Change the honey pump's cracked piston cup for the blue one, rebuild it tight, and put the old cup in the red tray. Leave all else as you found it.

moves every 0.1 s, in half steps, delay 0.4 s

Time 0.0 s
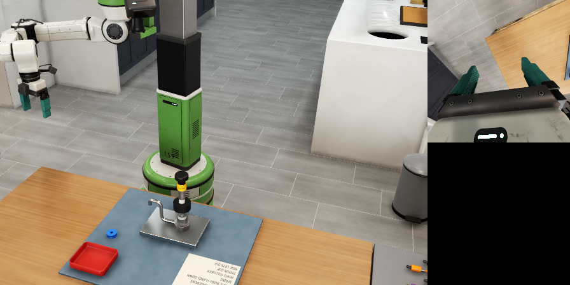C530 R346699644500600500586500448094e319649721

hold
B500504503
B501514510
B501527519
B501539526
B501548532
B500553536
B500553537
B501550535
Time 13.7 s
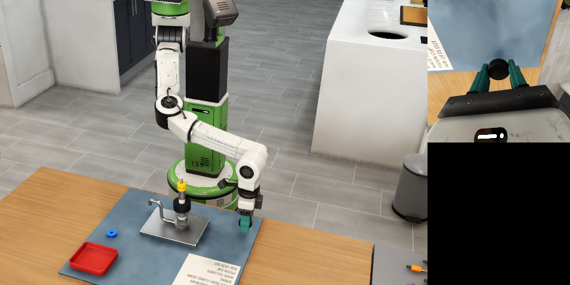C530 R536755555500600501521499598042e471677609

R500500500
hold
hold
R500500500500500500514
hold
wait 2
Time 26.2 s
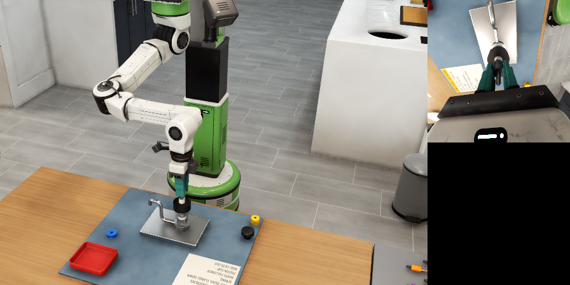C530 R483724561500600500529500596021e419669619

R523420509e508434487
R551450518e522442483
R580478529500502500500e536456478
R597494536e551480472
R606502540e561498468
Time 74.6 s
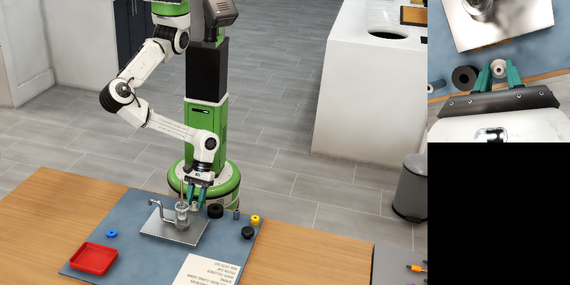C530 R491760589483591461409500540033e427666614

R489410439500514500500
R484424433500514500500
R473444427500510500500
R467470429e494468501
R469492443
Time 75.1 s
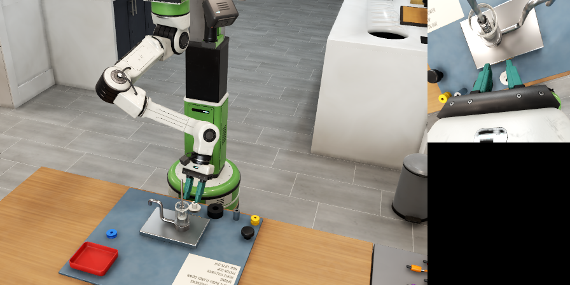C530 R489744578480591463412500548033e425655613

R480504466
R490504485
hold
hold
R500500502
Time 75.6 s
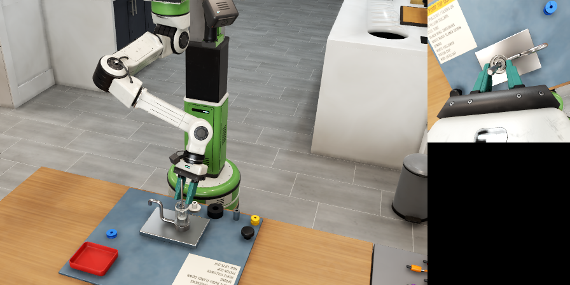C530 R482735561478591464415500553033e423646612

hold
hold
hold
R500500500500502500467
hold
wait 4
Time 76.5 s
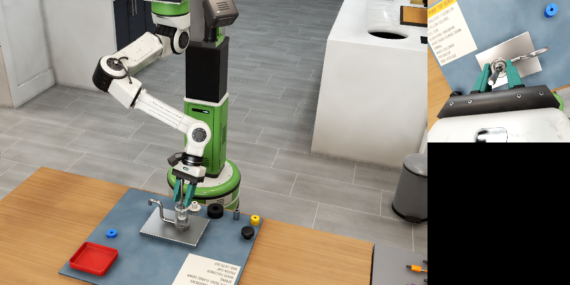C530 R482735560478591464416500554033e423646612

hold
hold
R500486502
R500462502
R502426498
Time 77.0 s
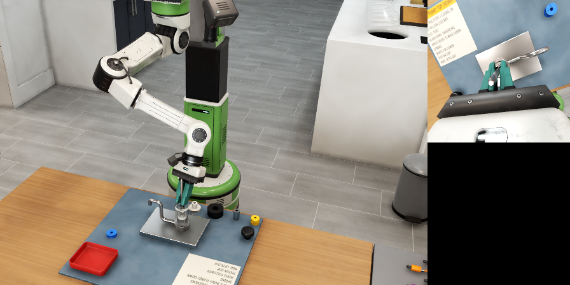C530 R482735560478591464416500554011e423646612

R502394498
R502370500e493418509
R502364502e494410513
R491392509500500502500e490426517
R471438512e475450525
R444466521500504500500e458468535
